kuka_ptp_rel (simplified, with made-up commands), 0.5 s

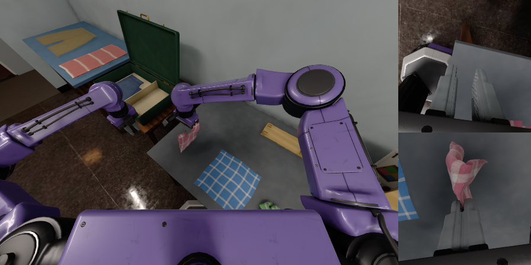R joints 110 4 63 86 -43 -81 132, 468 53 189, -1 0 -100, 60 80 0, 3. L joints 87 70 91 114 -57 -108 -48, 460 301 202, 0 0 -100, 81 -59 0, 22. Torso joints 807. Base. Head 0 57. Camera 120 0 709, 54 0 -84, 0 -100 0

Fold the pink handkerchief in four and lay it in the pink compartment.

R: PTP_REL {A1 0.92, A2 0.28, A3 0.07, A4 1.72, A5 -0.30, A6 0.46, A7 1.10}
R: GRIP(4.0)
L: PTP_REL {A1 0.27, A2 1.25, A3 0.14, A4 1.73, A5 0.03, A6 -0.04, A7 0.50}
SET_base({forward -18.5, left -0.1, turn_left 0.31})
